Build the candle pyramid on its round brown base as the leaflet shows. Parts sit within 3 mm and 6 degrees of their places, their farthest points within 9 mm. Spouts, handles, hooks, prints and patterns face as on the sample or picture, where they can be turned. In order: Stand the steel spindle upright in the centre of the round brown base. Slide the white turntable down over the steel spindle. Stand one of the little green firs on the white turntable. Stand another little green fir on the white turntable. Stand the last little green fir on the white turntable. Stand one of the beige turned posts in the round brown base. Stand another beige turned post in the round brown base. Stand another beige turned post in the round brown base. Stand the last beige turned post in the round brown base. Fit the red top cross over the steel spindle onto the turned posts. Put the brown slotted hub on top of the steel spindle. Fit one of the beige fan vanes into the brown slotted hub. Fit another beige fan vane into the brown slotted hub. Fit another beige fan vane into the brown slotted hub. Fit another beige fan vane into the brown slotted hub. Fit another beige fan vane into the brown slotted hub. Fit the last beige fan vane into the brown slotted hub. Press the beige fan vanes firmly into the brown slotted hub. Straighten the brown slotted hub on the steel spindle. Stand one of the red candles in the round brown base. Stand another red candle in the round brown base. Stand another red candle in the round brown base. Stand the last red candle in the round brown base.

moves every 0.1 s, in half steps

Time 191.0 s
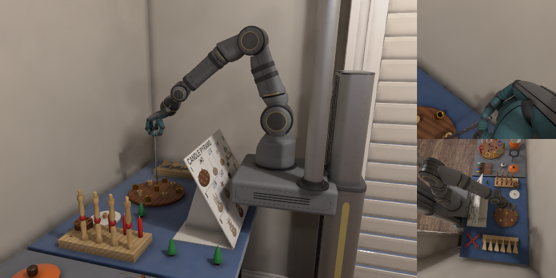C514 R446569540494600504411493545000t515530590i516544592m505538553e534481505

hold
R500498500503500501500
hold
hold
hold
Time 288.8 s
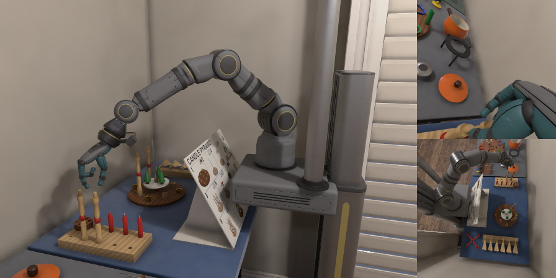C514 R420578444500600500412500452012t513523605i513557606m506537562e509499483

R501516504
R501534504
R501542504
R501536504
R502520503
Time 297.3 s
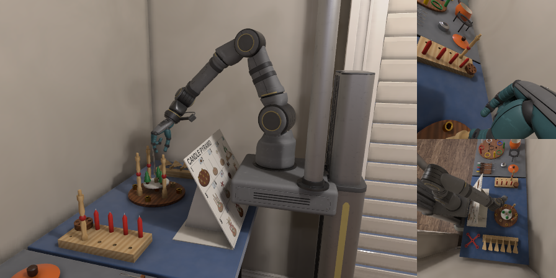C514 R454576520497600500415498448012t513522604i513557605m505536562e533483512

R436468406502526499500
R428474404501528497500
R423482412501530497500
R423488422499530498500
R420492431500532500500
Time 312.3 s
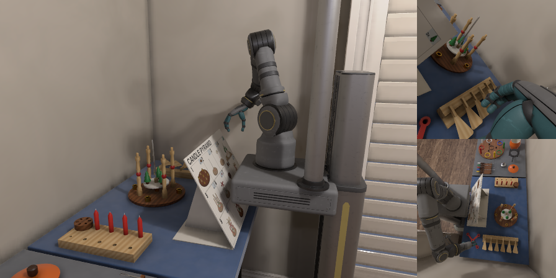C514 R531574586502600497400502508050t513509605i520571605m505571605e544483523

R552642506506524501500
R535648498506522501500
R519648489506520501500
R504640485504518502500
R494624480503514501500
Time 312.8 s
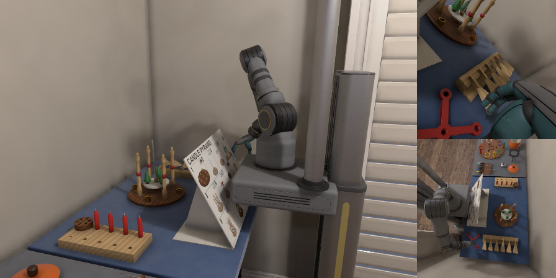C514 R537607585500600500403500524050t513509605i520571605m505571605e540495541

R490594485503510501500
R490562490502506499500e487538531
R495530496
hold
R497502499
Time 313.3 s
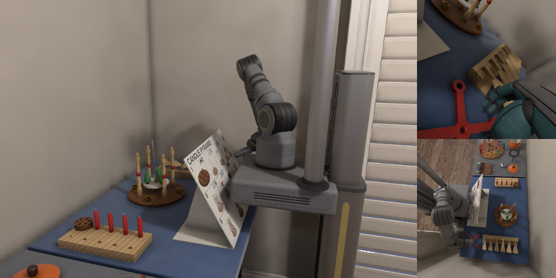C514 R536618583500600500404500528050t513509605i520571605m505571605e538503548

hold
hold
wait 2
R502518499
R502538496498502501500
R502548496
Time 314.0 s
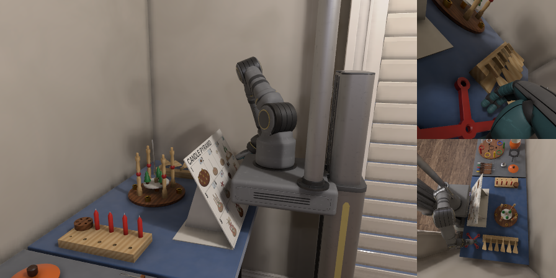C514 R536622582500600500404500528050t513509605i520571605m505571605e538506550

R499542498
R499526498
hold
R500502500
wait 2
Rt500505500i500495500m500495500
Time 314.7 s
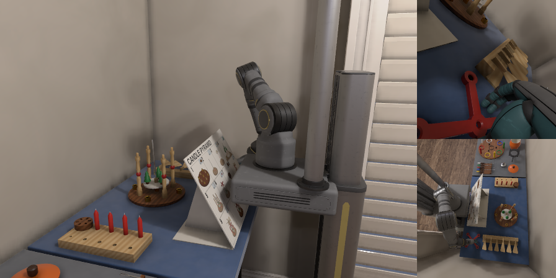C514 R536627582500600500404500528050t513509605i520571605m505571605e538510553

hold
Rm500495500
Rt500504500i500495500m500495500
Rt500504500i500495500m500495500
Rt500504500i500495500m500495500
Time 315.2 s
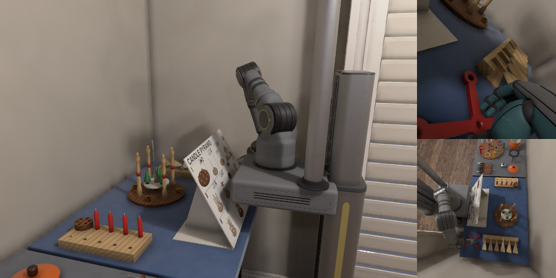C514 R536627582500600500404500528035t513515605i520562605m505562605e538510553

Rt500504500i500495500m500495500
Rt500504500i500495500m500495500
Rt500499500i500494500m500499500
Rt500504499i500498499m500498499
Rt501511498i500496499m500496498
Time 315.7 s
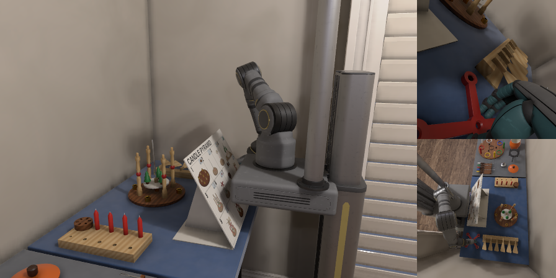C514 R536627582500600500404500528030t513516605i520558605m505559605e538510553

Rt501514497m500495498
Ri500496499
Ri499494499m500494499
hold
Rm499494498
hold
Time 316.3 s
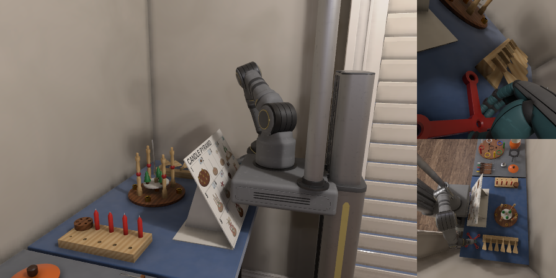C514 R536627582499600500404500528028t513518604i519558605m506559605e538510553

hold
R496476501
R488448501
R464416500
R437400499501498502500
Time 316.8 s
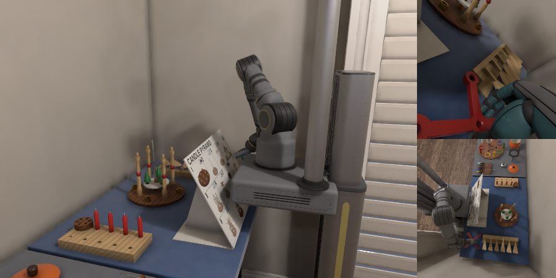C514 R532617582500600500404500528028t513518604i519558605m505559605e537504548

R411392493
R398392485501496504500t500512498
R392394476499496506500t500514497i500493498m500493498
R391398470500496507500t501516497
R390400466t501516496i500492498m500492498
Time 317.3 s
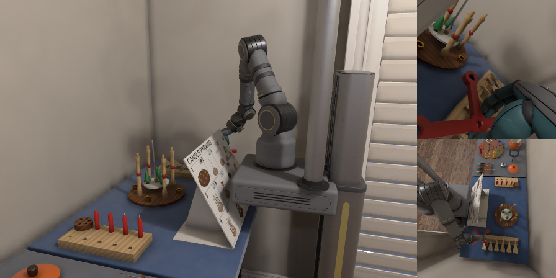C514 R509593578496600501403496526027t513518604i519558605m506559605e537487528

R388402463501496504500
R387406458499496503500
R386408456498496501500
R384410453499496498500
R383414449499496498500
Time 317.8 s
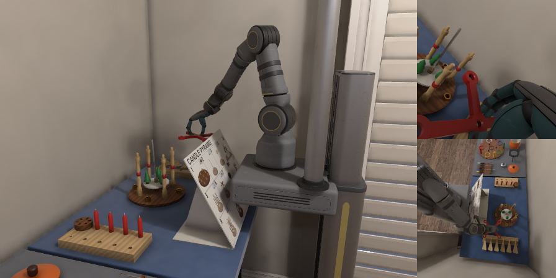C514 R483571568496600500403496522027t513519604i519558605m506559605e543479512

R380420444501496497500
R379428439499496496500
R376442434
R378462430498500497500
R394494432499500498500
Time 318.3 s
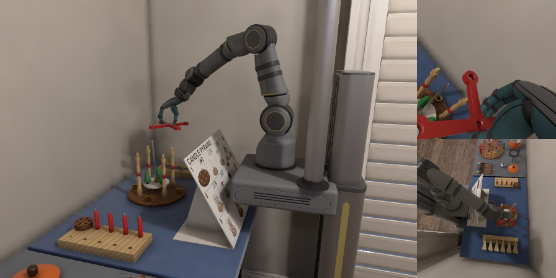C514 R456558553499600500402499520027t513519604i519558605m506559605e540479507

R418524440499500498500
R449538457
R473538475
R490524490
hold
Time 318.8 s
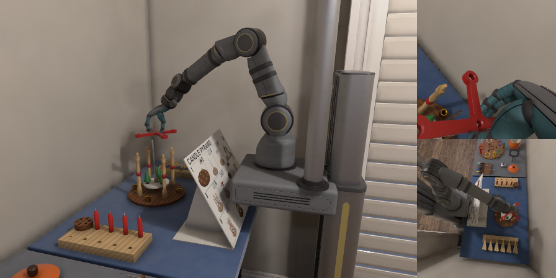C514 R447565545500600500402500520027t513519604i519558605m506559605e532482507

R500502500
hold
hold
R491506487
R484512472503498501500
R480516467
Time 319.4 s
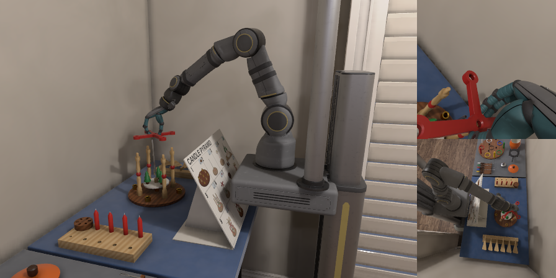C514 R445566542500600501402499520027t513519604i519558605m506559605e532482507

R485518474503498501500
R493522486t502516496i500493498m498491497
R499526496
R507532500
R514536503
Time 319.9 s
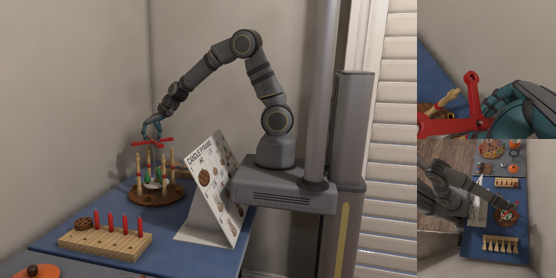C514 R444572540499600502402499519027t513519604i519558605m505558605e529483507

R514536503
R509532503
R504520502
hold
hold
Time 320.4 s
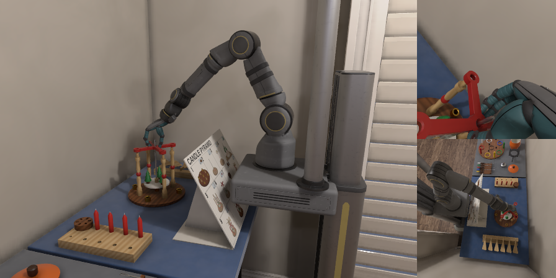C514 R446578540499600502402499519027t513519604i519558605m505558605e528484509

hold
R498500501500496500500
R498504501502492499500
R498508501
R498512501500496500500
R498512501t500516496
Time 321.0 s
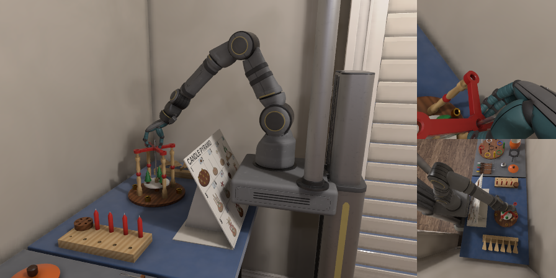C514 R445579540500600502401499516027t513519604i519558605m505558605e528484511

R500510500
hold
hold
hold
R500508500t500519495i500491498m499490496
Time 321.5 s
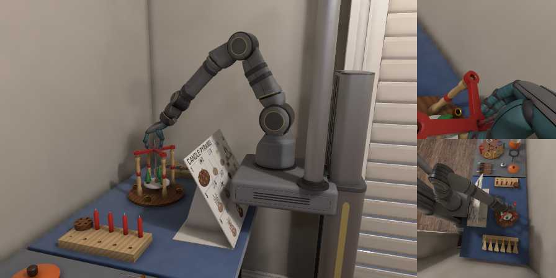C514 R445580540499600502401499515027t513519604i519558605m505559605e527485511

R501514502t502530489i499485496m499485494
R501518502t503534486i499483494m499483492
R501518502
R500516500502500499500i499484495
R500518500
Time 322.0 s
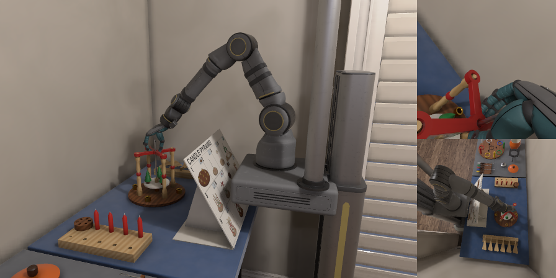C514 R445583540499600503401499515026t513519604i519557605m505558605e527486513

R500518500
R500518500
hold
hold
R498506501
R498500501500500500500
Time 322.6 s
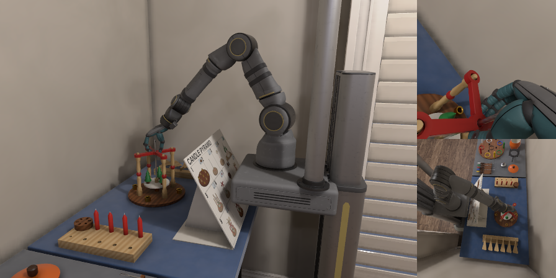C514 R446583540499600503401499515026t513519604i519557605m505558605e526486513

hold
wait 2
Rt501518495i500492498m499491497
Rt500499500i500499500m500499500
Ri500501500m500501500
Rt500499500i500502500m500502500
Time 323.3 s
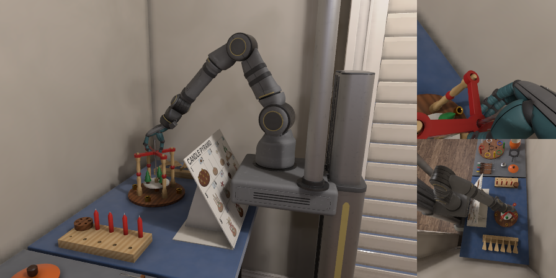C514 R445583540499600503401498515029t513517604i519558605m505559605e527486513

R500500500t500499500i500502500m500503500
R500500500t500498500i500503500m500503500
Rt500492500i500509500m500509500
Ri501511500m500507500
Rt500496500i501506500m500504500
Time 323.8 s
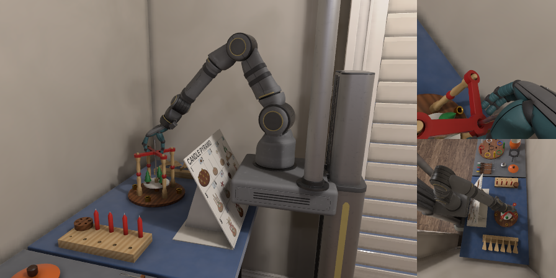C514 R445583540499600503401499515046t513510604i520568605m505568605e527486513

Ri500501500
Rt500501500
Rt500501500
Ri500499500
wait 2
R500480500t500495500i500506500m500506500
R500460500t500489500i500512500m500511500
R500444500t500487500i500513500m500513500
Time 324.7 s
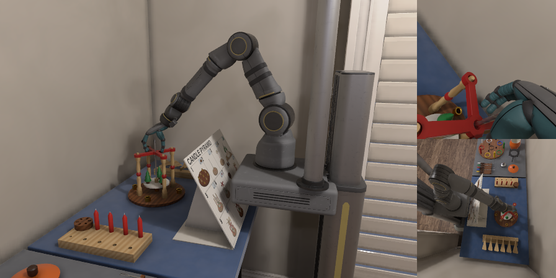C514 R445580540499600503401498515054t513507605i520573606m506573605e528485511

R502440499
R501438497
R497440492
R489448473
R476464451
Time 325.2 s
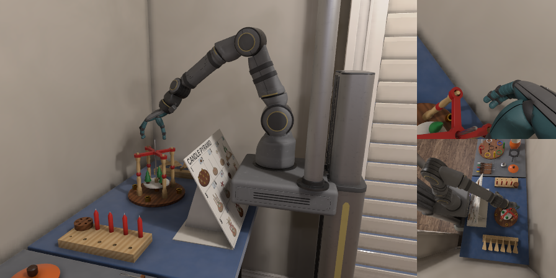C514 R445567538499600503401498515072t513497604i520581605m506581605e533481506

R458496424499500503500
R444530407499498506500
R435560401500490507500
R433574401498482508500
R432580403497474507500
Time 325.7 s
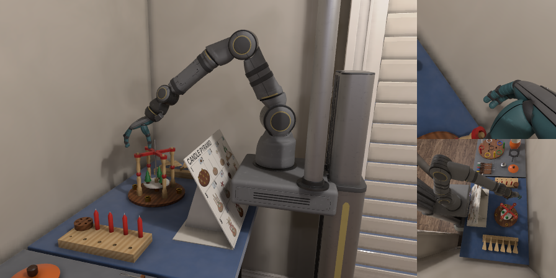C514 R433574518495600503401495510072t513497604i520581605m506581605e525485501

R433582405496468505500
R432580403497462502500
R431578402497458499500
R432574399498456497500
R432574396499456496500e423588479
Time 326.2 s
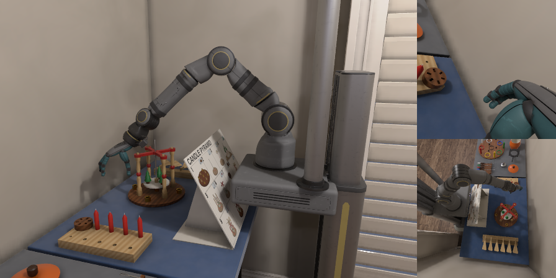C514 R417592495495600499402495481072t513497604i520581605m506581605e507499505

R433570393501458494500e429596459
R436568391503460493500
R442560399501468494500
R451552410501476497500
R464540433500486500500
